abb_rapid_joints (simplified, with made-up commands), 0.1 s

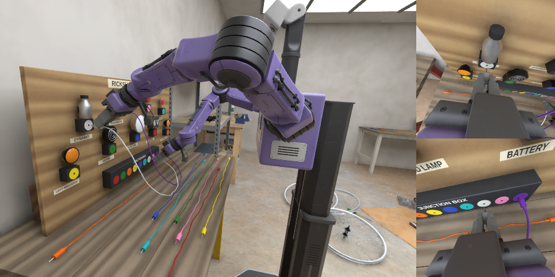R joints 107 21 43 101 18 60 -80, 621 -110 85, 77 -1 -64, -2 -100 0, 12. L joints 138 55 46 108 56 55 -134, 637 270 324, 77 -1 -64, -2 -100 -1, 12. Torso joints 780. Base. Camera 192 827 435, 17 -96 -22, -98 -19 6
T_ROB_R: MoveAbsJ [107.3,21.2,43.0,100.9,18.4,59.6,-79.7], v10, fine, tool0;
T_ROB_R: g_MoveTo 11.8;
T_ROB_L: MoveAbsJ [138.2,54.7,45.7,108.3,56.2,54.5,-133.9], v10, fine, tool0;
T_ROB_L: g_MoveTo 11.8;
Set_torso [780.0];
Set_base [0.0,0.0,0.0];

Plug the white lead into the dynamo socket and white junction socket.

T_ROB_R: MoveAbsJ [107.1,21.2,43.2,100.5,18.6,59.4,-80.0], v20, fine, tool0;
T_ROB_R: g_MoveTo 0.0;
T_ROB_L: MoveAbsJ [137.8,54.4,45.9,107.7,56.4,54.3,-134.0], v30, fine, tool0;
T_ROB_L: g_MoveTo 0.0;
Set_base [0.1,0.0,0.0];
